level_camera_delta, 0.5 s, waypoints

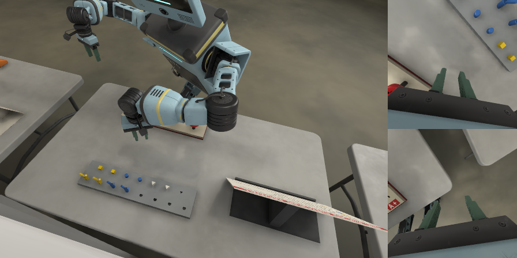R -514 604 955, 0 100 1, -80 -1 60, 59. L -188 673 474, 0 100 -1, -97 0 -25, 30. Base. Camera 788, 4 79 62, 100 -6 0

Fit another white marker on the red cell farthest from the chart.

R500500500 L563548335500500500500 B500500500
